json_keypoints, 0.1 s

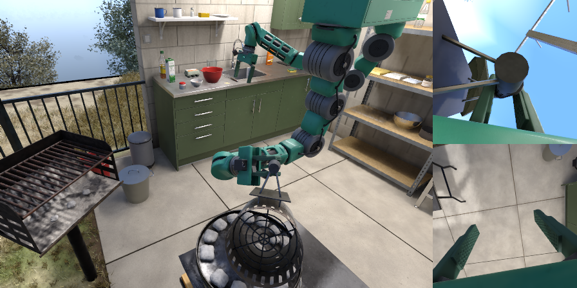R 542 24 556, 5 17 -98, 99 -12 3, 104. L -108 606 590, -85 6 52, 44 -45 77, 28. Base. Camera -355 1062 953, 62 -59 -53, -67 -74 3
{"right": {"points": [536.5, 4.0, 673.9, 480.9, 31.8, 553.9, 603.8, 16.3, 557.4]}, "left": {"points": [-5.8, 599.0, 527.2, -97.2, 595.3, 608.5, -118.6, 617.1, 571.2]}, "base": [0.0, 0.0, 0.000]}

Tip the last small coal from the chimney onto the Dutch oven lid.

{"right": {"points": [536.3, 4.4, 673.9, 480.7, 32.2, 554.0, 603.7, 16.7, 557.4]}, "left": {"points": [-4.4, 596.1, 525.7, -100.4, 596.2, 598.3, -109.7, 605.7, 583.3]}, "base": [-0.1, 0.1, 0.000]}
